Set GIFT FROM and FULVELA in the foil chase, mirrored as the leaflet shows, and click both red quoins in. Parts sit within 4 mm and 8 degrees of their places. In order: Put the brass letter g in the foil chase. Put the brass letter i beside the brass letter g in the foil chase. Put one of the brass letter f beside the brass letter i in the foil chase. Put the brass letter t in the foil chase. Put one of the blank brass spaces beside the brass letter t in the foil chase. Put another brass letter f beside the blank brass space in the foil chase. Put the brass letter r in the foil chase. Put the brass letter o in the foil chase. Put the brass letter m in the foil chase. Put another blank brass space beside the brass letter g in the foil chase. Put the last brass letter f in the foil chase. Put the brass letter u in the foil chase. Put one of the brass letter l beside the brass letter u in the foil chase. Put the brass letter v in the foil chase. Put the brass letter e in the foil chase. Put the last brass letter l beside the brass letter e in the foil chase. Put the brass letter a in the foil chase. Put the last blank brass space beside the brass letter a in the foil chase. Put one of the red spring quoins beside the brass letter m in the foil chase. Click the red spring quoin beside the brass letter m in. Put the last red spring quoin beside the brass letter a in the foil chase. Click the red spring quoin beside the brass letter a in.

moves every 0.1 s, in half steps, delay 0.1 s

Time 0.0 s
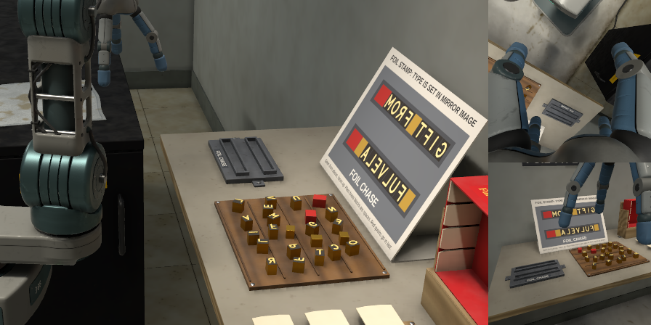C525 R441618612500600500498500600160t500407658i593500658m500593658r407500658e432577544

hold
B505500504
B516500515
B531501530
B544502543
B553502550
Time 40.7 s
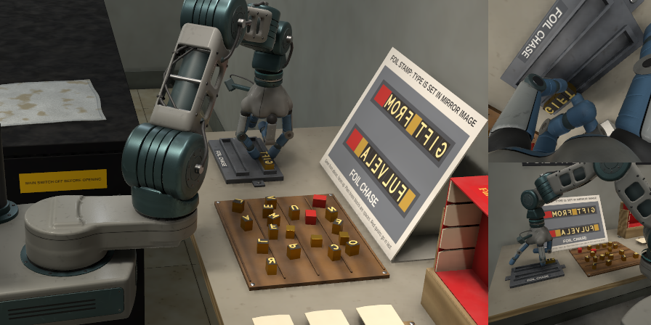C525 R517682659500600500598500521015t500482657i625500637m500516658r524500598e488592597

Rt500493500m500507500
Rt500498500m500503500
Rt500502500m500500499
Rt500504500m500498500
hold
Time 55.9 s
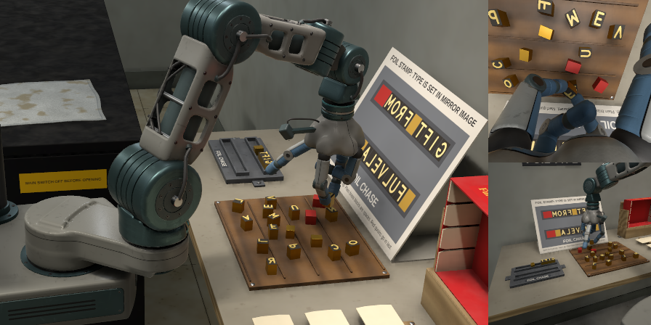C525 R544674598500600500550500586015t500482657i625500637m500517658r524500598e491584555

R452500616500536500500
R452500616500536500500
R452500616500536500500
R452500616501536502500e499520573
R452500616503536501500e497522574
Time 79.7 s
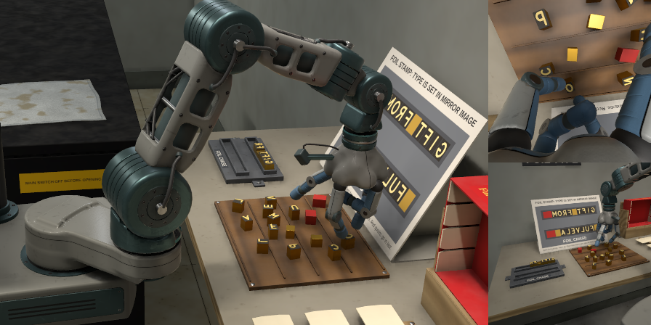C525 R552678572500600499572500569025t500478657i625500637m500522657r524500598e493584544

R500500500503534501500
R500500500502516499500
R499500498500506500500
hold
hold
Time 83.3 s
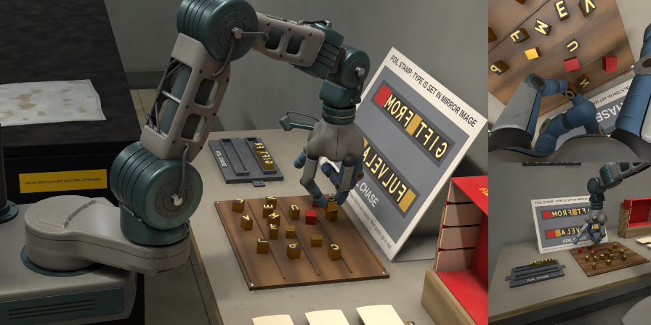C525 R544674594500600500591500542015t500483657i625500637m500518658r524500598e490582552

R454500619501508502500e504512562
R454500619500508500500
R453500617500508500500
R454498619500508500500
R455500618502508499500
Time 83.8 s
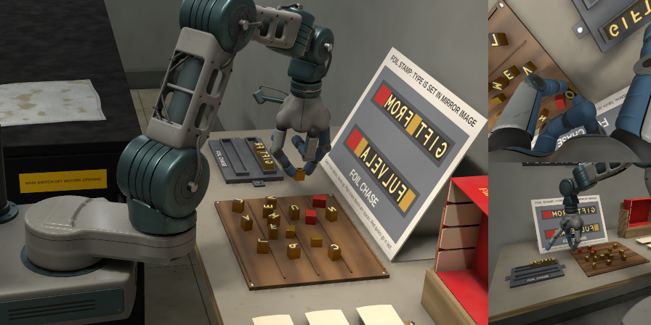C525 R532674625500600499594500534015t500483657i625500637m500518658r524500598e490585569

R455500618502508499500
R454500619503508501500
R454500619501506502500
R453500615500506500500
R458502603502506499500
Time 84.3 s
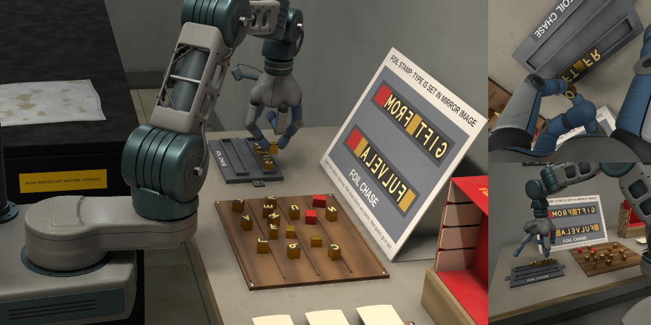C525 R520674657499600499596501528015t500483657i625500637m500518658r524500598e489590592

R466506587502506499500
R478506560502506499500e494526547
R485508540
R493516517
R498522505
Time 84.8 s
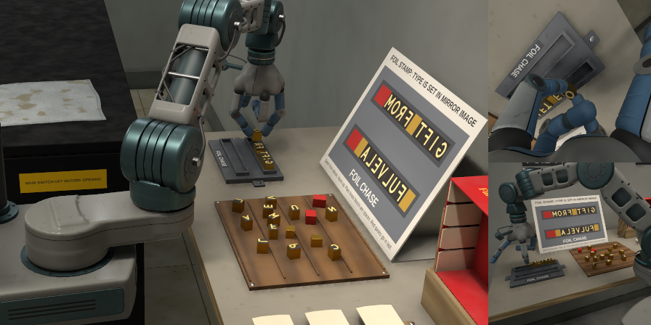C525 R512676675500600500597500523015t500483657i625500637m500518658r524500598e486597609

R499518498
hold
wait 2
R502500499
R502502499500502500500
R503504501
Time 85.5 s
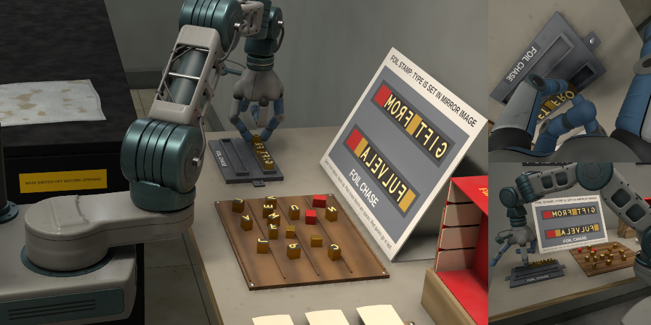C525 R512679675500600500597500523015t500483657i625500637m500518658r524500598e487598609

R502508499
R500510500
R499510498
R501508497
R500506496
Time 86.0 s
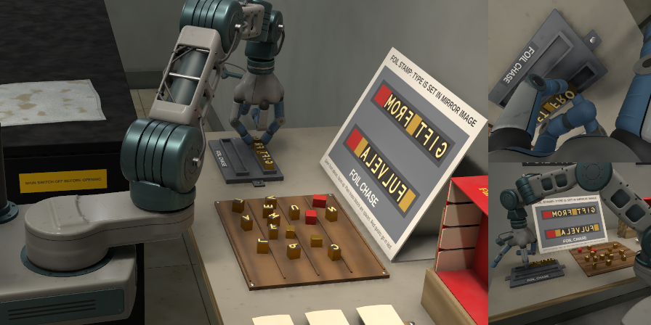C525 R513681675500600500597500523015t500483657i625500637m500518658r524500598e487598610

R500502496
R500500496
hold
hold
hold
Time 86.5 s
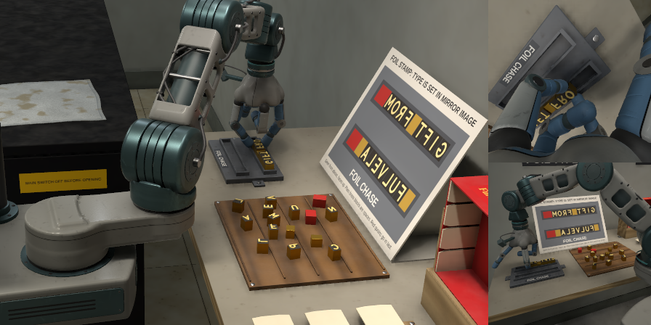C525 R513682674500600500597500523015t500483657i625500637m500518658r524500598e487598609

Rt500493500m500504500
Rt500489500m500506500
Rt500487499m500507500
R500500500t500496500m500503500
Rt500503501m500499500
Rt500506502
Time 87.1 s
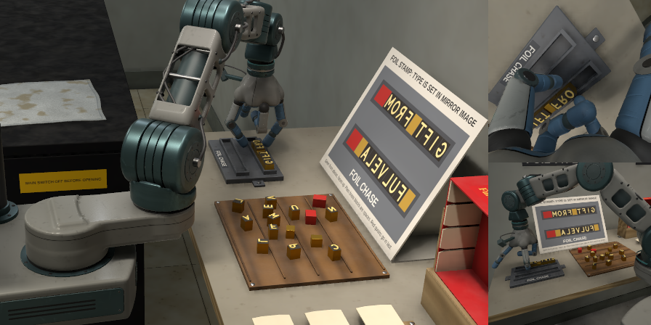C525 R513682674500600500597500523033t500471656i625500637m500524658r524500598e487598609

Rt500505501
hold
hold
hold
R500480500
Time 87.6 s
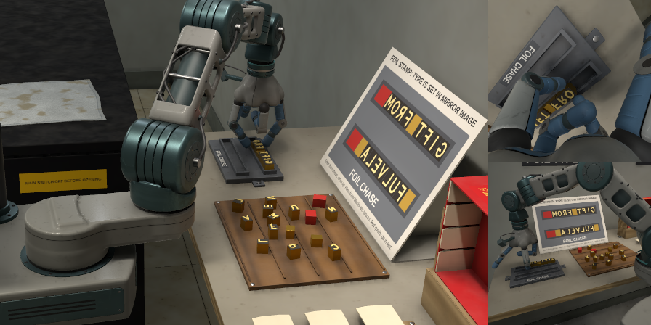C525 R513682674500600500597500523024t500478658i625500637m500522658r524500598e487598609

R501464497
R501464481500498500500
R503478460500494500500
R506488428500488500500
R509494404498482501500
